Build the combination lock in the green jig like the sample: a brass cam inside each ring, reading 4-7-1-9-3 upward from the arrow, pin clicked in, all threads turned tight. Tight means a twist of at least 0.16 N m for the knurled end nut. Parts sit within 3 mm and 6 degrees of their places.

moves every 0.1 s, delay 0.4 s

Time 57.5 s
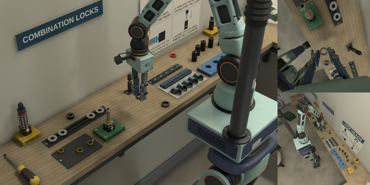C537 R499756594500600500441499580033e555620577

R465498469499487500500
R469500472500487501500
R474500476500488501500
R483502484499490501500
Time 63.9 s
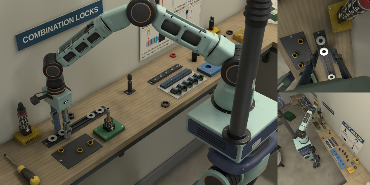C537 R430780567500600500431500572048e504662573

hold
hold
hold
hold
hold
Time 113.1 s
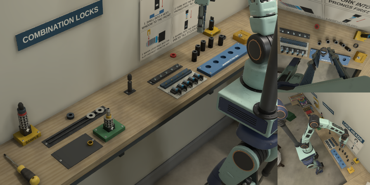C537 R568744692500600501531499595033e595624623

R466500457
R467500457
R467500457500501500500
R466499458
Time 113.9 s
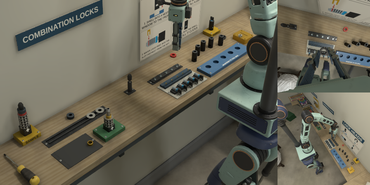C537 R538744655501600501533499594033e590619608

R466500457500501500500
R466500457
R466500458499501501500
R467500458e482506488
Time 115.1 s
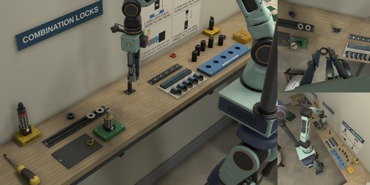C537 R493744599501600500535500594033e567627595

R471500464
R477502473
R485502482499501501500
R492503489
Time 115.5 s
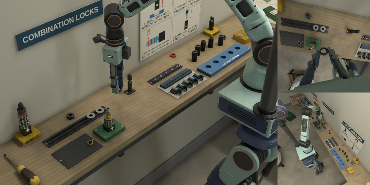C537 R478744581501600501536499593033e556634588

hold
R499501499
R500500500
hold
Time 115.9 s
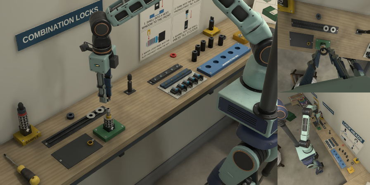C537 R470745572501600500537500593033e550639585

hold
hold
R500501500
hold
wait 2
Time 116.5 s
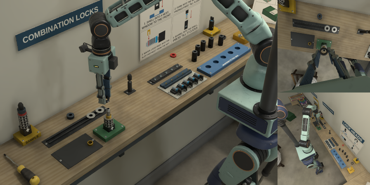C537 R470745572500600500537500593033e550639585

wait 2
R501504499500501500500
R503508498
R504510498
R504509498
R504508498
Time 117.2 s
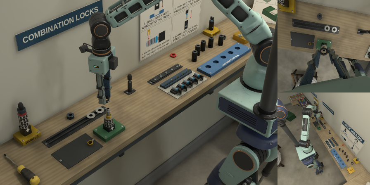C537 R470746571500600500537500593033e550639584

R503507498
R502508499
R501509500
R500508500
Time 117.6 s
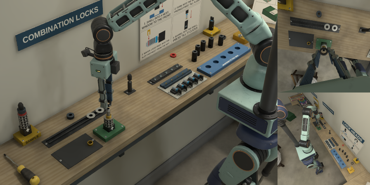C537 R472750570500600500538500593033e550639584

R500507500
R500510500
R500513500
R500514500
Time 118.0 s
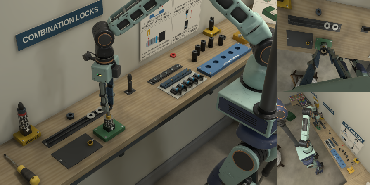C537 R473753570500600500538500593033e549640584

R500513500
R500512500
R500511500
R500507500
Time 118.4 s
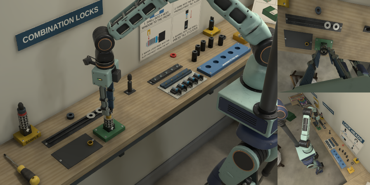C537 R473758570500600500538500593033e547642584

hold
R500500500
R500500500500500500511
hold
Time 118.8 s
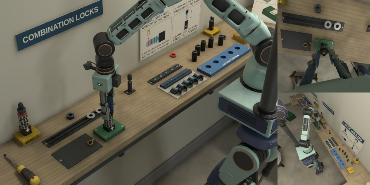C537 R473763570500600500538500593033e545644583

hold
hold
hold
hold
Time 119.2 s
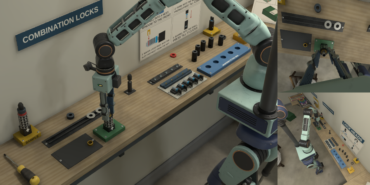C537 R473763570500600500538500593044e545644583

R500490500
R500479500500499500504
R500474501500494500500
R499476502500488500500
R495479506500484500500
R491484510500483500500
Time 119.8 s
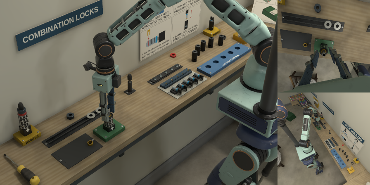C537 R473760570500600500538500593044e547642584

R486492515500482500500
R484499517500482500500
R483504518500482499500
R484506517500482500500
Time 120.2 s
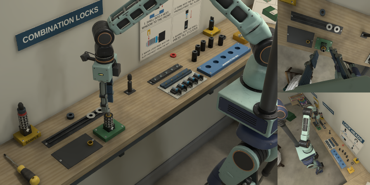C537 R471750572500600500520500598048e549640587

R484509518500482500500
R485510516500482500500
R485513514500482500500
R486515513500482501500
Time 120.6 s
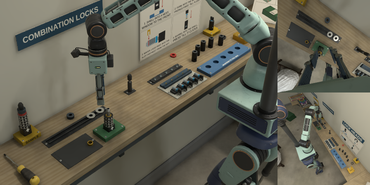C537 R465750579501600500492500600048e544645592

R489518511500483501500
R491520510500482500500
R493522507500482500500
R494522505500483501500
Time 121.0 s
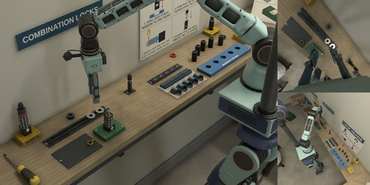C537 R458755586501600500465500594048e539653596

R497519503500486501500
R499514502500489500500
R500508500500494500500
R500504500500497500500
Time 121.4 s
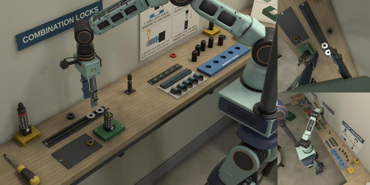C537 R455764590501600500441500581048e535660599

R500501500
hold
hold
R500513499
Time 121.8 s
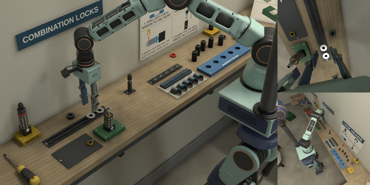C537 R454769591500600500431500572048e534662600

R500525499
R500526499
R500517500
R500510500
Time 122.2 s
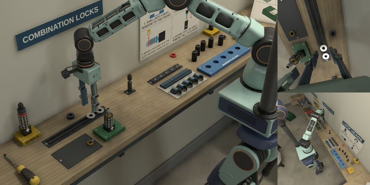C537 R454771591500600500430500572048e533663600

R500505500
hold
R501500500500500500482
hold
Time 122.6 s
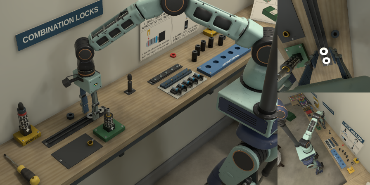C537 R454780591500600500430500572048e531668600

hold
hold
hold
hold
hold
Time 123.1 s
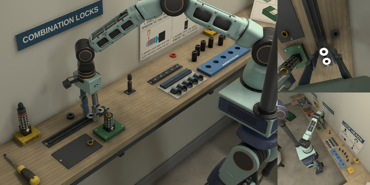C537 R454780591500600501430500572048e531668600

hold
hold
hold
R500492500
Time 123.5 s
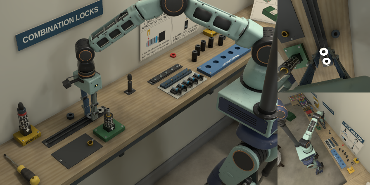C537 R454780591500600500430500572033e531668600

R500483500
R500471500
R501464499
R503459496
R508461492
R514467486
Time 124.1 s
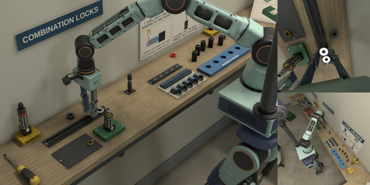C537 R454773591500600500430500572033e533664600

R520474479
R524482474
R526488472
R525493473
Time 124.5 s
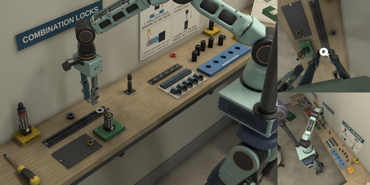C537 R458757587500600500431500572033e539654599

R523497476
R516501483
R508504491
R503504497
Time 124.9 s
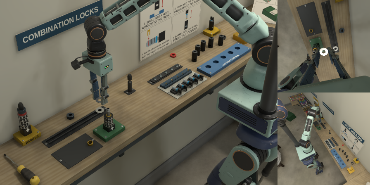C537 R468751575500600501430500572033e546643594

R501503499
hold
hold
hold
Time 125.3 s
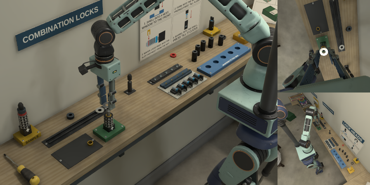C537 R473752570500600500430500572033e548641592

R500505500
R500509500
R500510500
R500509501
R500510501
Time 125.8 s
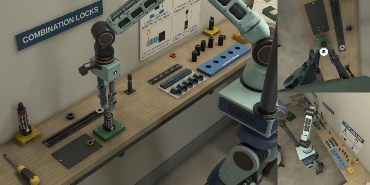C537 R473752570500600500430500572033e548642592

R500511500
R500511500
R500510500
R500506500
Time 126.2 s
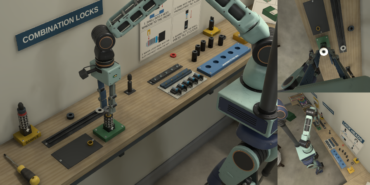C537 R473756570501600500431500572033e546643592

R500503499
hold
R500500500500500500511
R500500500
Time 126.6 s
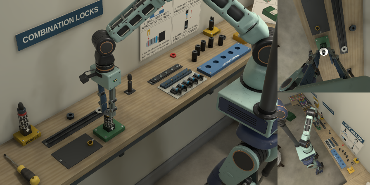C537 R473761570501600500431500572033e545645592

hold
hold
hold
hold
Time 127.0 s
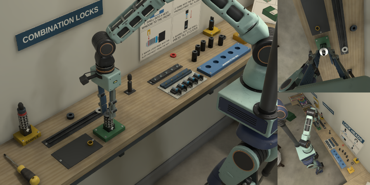C537 R473761570500600500431500572041e545645592

R500488500
R499477499500500500491
R491475491
R483481482
R477493474
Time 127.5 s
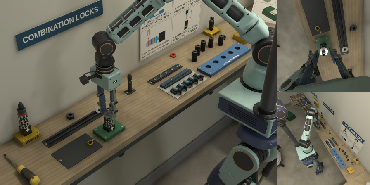C537 R473760570501600500431500572044e545644592

R474502470
R474514471
R477523476
R485530485
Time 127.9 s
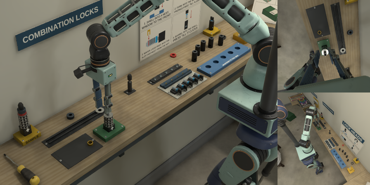C537 R466751563501600500430500572035e543646588

R492532491
R497526496
R499517499
R500508501
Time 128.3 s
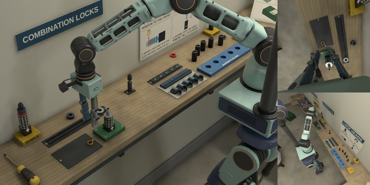C537 R457760553501600501430500572035e534659581

R501505501
hold
hold
hold
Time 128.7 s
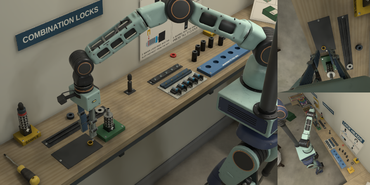C537 R456769552501600500430500572035e532664580

R501514500
R502527499
R501527499
R500518500
R500509500
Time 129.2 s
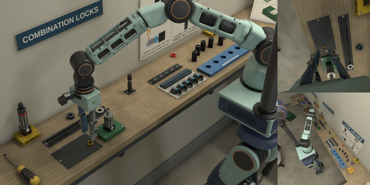C537 R456770552500600500430500572035e531665580

R500505500
hold
hold
R500499500500500500482
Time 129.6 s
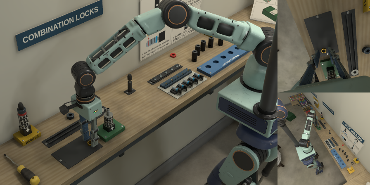C537 R457780552501600500430500572035e530669580

hold
R500500500
hold
hold
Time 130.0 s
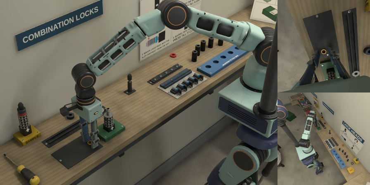C537 R457780552500600500430500572035e530669580

hold
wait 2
R500493500
R500483500
R500472500
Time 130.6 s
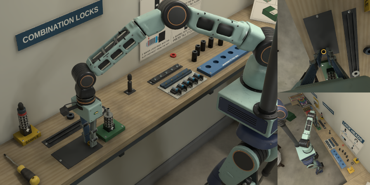C537 R457780552500600500430500572020e530669580

R501465500
R502462502500500500500
R505463506
R510467512
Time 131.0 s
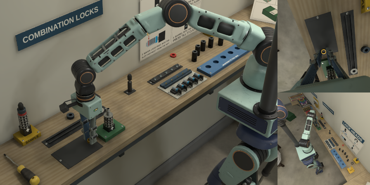C537 R457773552500600500430500572020e531665580

R515470517
R520478522
R523485526
R523491527
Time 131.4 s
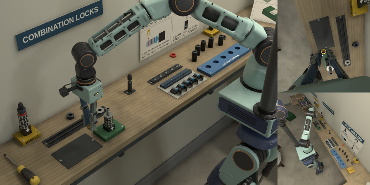C537 R459758555500600500430500572020e537655583

R521495525
R515501517
R508504509
R503504503
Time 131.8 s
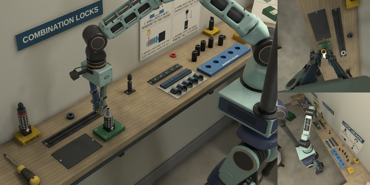C537 R468750565499600500431500572020e546644589

R501503502
hold
hold
hold
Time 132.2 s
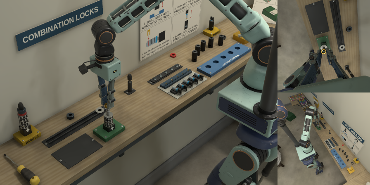C537 R473751570500600500430500572020e549641592

hold
R500503500
R500506500
R500508500
R500508500
R500510500
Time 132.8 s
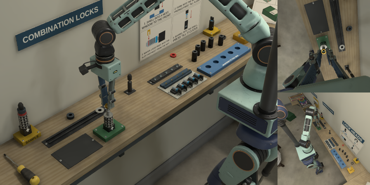C537 R473751570500600500431500572020e548641592

R500513500
R500513500
R500511500
R500506500
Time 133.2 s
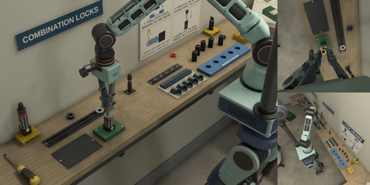C537 R473755570500600500431500572020e547642592

hold
hold
R500500500500500500511
hold
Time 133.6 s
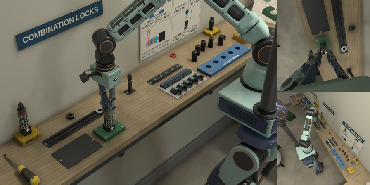C537 R473760570500600500431500572020e545644592

hold
hold
hold
hold
